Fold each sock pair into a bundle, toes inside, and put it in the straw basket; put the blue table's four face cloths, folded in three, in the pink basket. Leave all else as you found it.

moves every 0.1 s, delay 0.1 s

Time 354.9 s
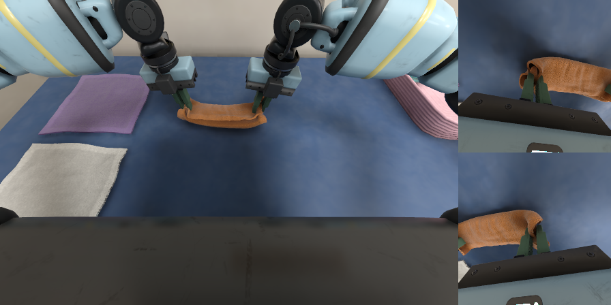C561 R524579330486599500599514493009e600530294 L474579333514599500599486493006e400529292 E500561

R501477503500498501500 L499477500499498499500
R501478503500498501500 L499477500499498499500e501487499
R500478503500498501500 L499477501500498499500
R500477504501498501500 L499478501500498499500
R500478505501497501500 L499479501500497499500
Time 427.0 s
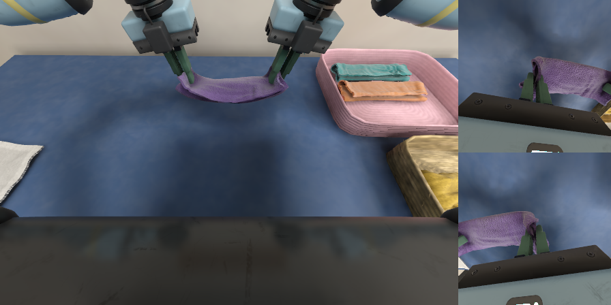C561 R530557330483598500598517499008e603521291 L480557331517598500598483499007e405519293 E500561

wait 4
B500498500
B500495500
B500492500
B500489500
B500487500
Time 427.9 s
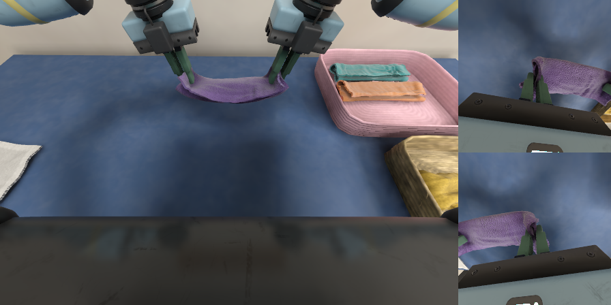C561 R530557330483598500598517499008e604521291 L480557331517598500598483499007e405519293 E500561

B500485500
B500482500
B500480500
B500477500
B500475499
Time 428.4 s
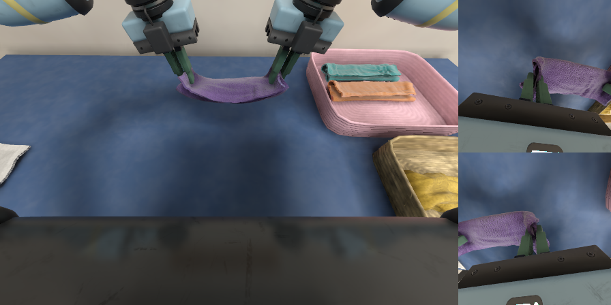C561 R530557330483598500598517499008e604521291 L480557331517598500598483499007e405519293 E500561

B499473499
B499472500
B500470500
B500468500
B500466500
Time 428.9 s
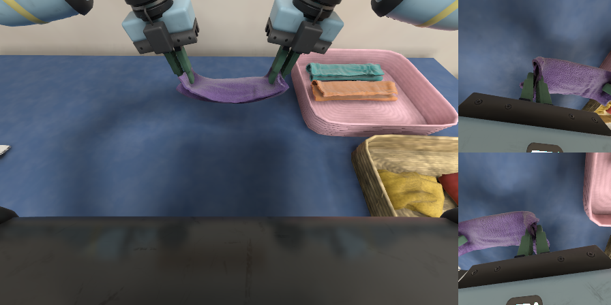C561 R530557330483598500598517499008e604521291 L480557331517598500598483499007e405519293 E500561

B500465500
B500464500
B500463499
B500461499
B499460500
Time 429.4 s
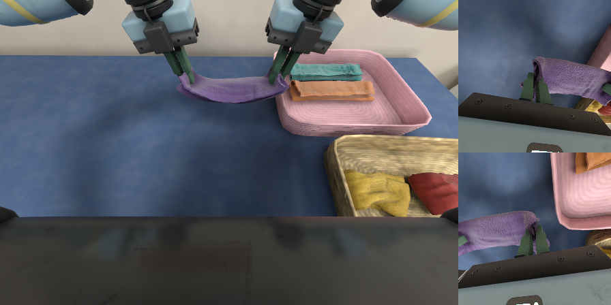C561 R530557330483598500598517499008e604521291 L480557331517598500598483499007e405519293 E500561

B499460500
B500460500
B500460500
B500460500
B500460499
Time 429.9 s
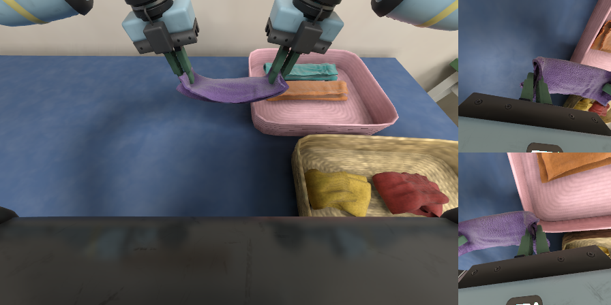C561 R530557330483598500598517499008e604521291 L480557331517598500598483499007e405519292 E500561

B500460499
B499461500
B499461500
B500462500
B500463500
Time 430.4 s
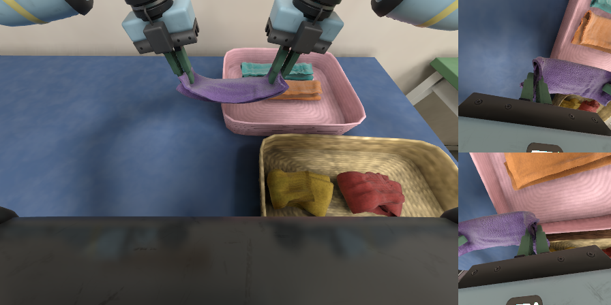C561 R530557330483598500598517499008e604521291 L480557331517598500598483499007e405519292 E500561

B500464500
B500465499
B500467499
B500469500
B500470500
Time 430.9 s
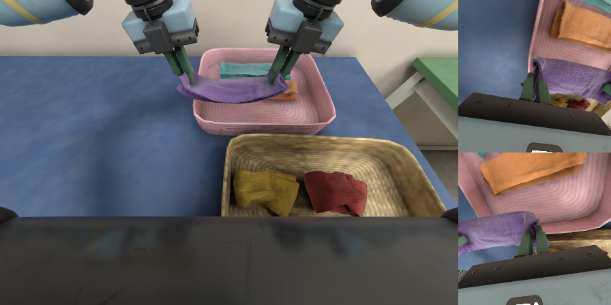C561 R530557330483598500598517499008e603521291 L480557331517598500598483499007e405519293 E500561

B500472500
B499474500
B499476500
B500479500
B500481500
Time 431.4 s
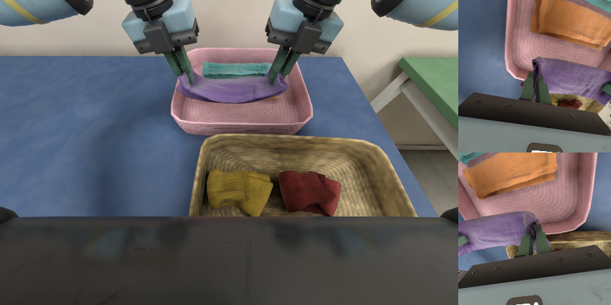C561 R530557330483598500598517499008e603521291 L480557331517598500598483499007e405519293 E500561

B500483500
B500485499
B500488499
B500491500
B500494500
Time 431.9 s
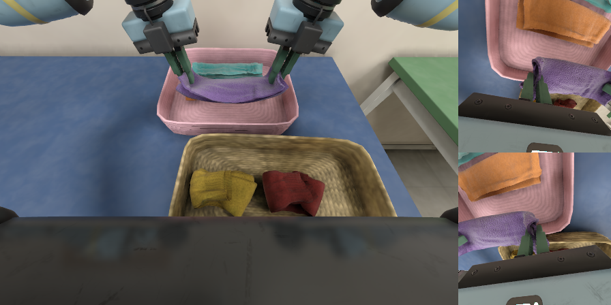C561 R530557330482598500598518499008e603521291 L480557331517598500598483499007e405519293 E500561

B500496500
hold
hold
hold
R496505506500500501500 L495505505500500499500
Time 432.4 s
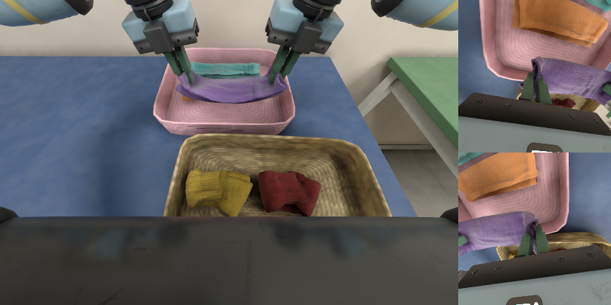C561 R530557330483598500598517499008e603521291 L480557331517598500598483499007e405519293 E500561

R493511511 L491511510
R492514512500499502500 L490514511500499499500
R492514511 L492514509500499498500
R494514508501500502500 L494514507
R496515505501500502500 L495515505500500499500
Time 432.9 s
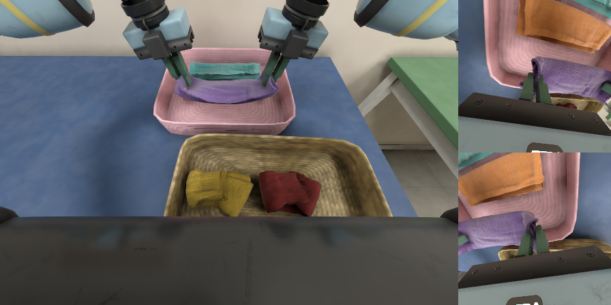C561 R527562335481598499598519500008e600524293 L476562335520598500598480500007e402523292 E500561

R497517503 L496516503500500499500
R498517501 L497518501
R498518500 L498519501
R499519500 L499518500
R500518500 L499518500
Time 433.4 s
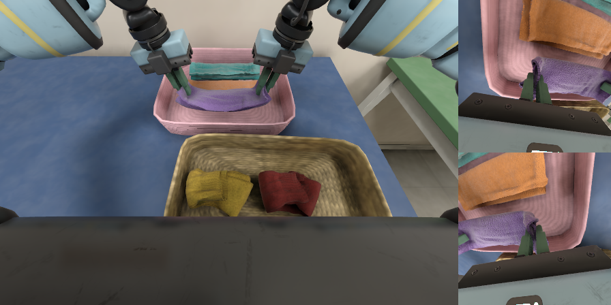C561 R526571337479598500598521500008e600529294 L475571337521598500598479500007e400528292 E500561

R500518500 L500518500e499505500
R500518500 L500519500
R500518500 L500518500
R500518500 L500518500
R500517500 L500516500
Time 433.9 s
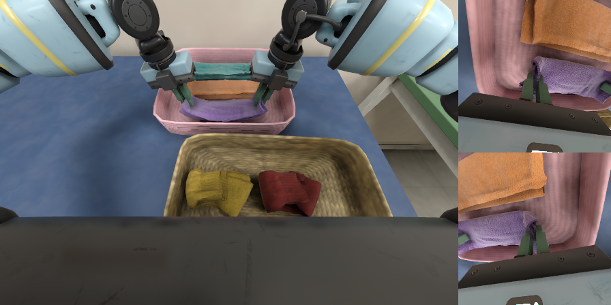C561 R525581336479598500598521500008e601534294 L474581337521598500598479500007e400532292 E500561

R500511500 L500510500
hold
L500501500
hold
hold
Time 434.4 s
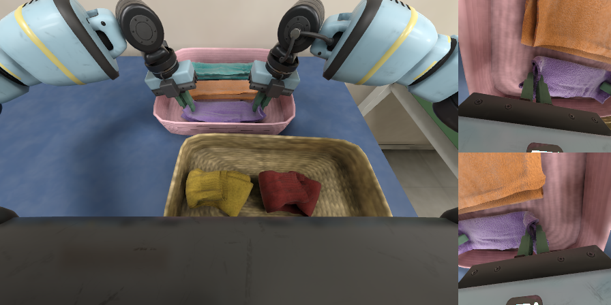C561 R525586337479598500598521500008e601536294 L474586337521598500598479500007e400534292 E500561

hold
R501500500500500500510 L499500500500500500504
R503500500500500500514 L497500500500500500515
R504500501 L496500500
R504500501500500500511 L496500499500500500511
R505500500 L495500499
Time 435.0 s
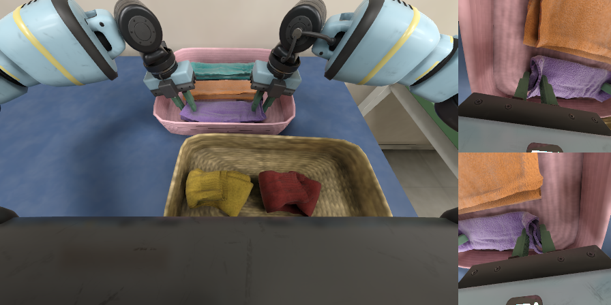C561 R526586337480598500598520500022e601536294 L473586337521598500598479500022e399535291 E500561

R506500500 L493500500
R508499501 L491499500
R510498501500500500503 L490498499500500500503
R511497500 L490497500
R510495500 L491495500
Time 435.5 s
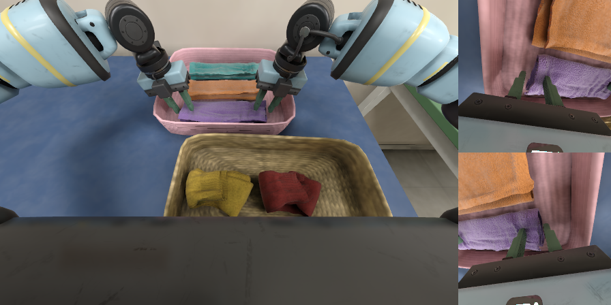C561 R530585337480598500598520500036e604536292 L469585336521598500598479500036e396535289 E500561

R506489499 L494489500
R502483498e502488499 L497482499e498489498
R500476497 L499475498e501485500
R500472497500499500500 L500472497e500486499
R500475498500496500500 L500475497500503500500e500489499
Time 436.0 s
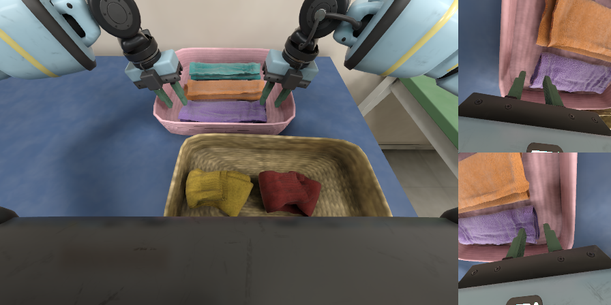C561 R533578336480598500598520500036e606532291 L467578336521598500598479500036e394531288 E500561

R501481498500492499503 L500481497501508501503
R501485497501488499500 L501485497501512501500
R501488497502484499500 L501488497502516501500
R500489497503482499500 L501489497502518502500
R500490497503482498500 L500490497502518502500
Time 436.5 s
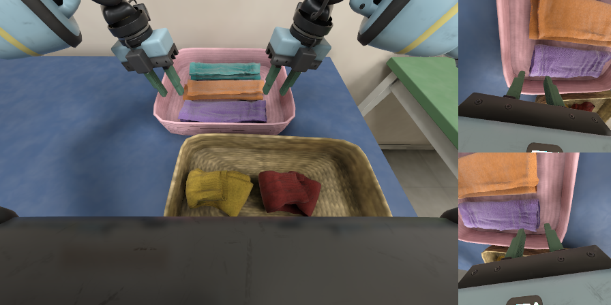C561 R533568335481598498597519518039e605527291 L467568334520598499597480483039e395527288 E500561

R500490496502482498500 L501490497503518501500
R500490496502482499500 L501490496503518501500
R499490497503482499500 L501491496502518502500
R499491497503482498500 L502491496502518502500e503492501
R499492496502482498500 L502492497502518501500
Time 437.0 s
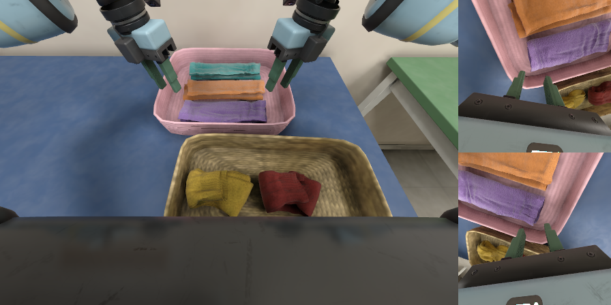C561 R533562333484599497585515550039e604525292 L467562333516599497586485451039e397525289 E500561

R500493496502482499500 L502492497502518501500
R499493496502482499500 L503493496502518502500
R499493496502482498500 L503493496503518502500
R499493496503482498500 L503494496503518501500
R498494496503482499500 L503494496502518501500
